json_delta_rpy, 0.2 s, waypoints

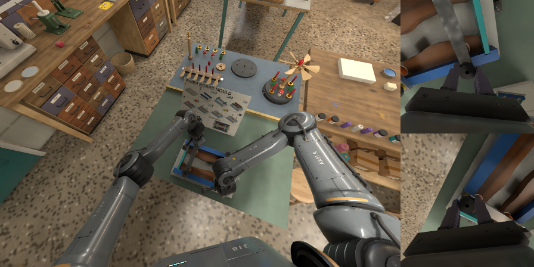R 214 -116 923, 0 0 -100, 98 20 0, 34. L 481 -45 922, 0 0 -100, 88 47 0, 34. Base. Head -12 67. Camera 217 -12 1706, 38 -8 -92, -20 -98 0

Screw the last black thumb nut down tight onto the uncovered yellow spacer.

{"right": {"position": {"x": 0.7, "y": 0.9, "z": 0.0}, "rotation": {"roll": 0.0, "pitch": 0.0, "yaw": -27.1}, "grip": 0.00}, "left": {"rotation": {"roll": 0.0, "pitch": 0.0, "yaw": -27.3}, "grip": 0.00}, "base": {"forward": 0.0, "left": 0.1, "turn_left": 0.0}}
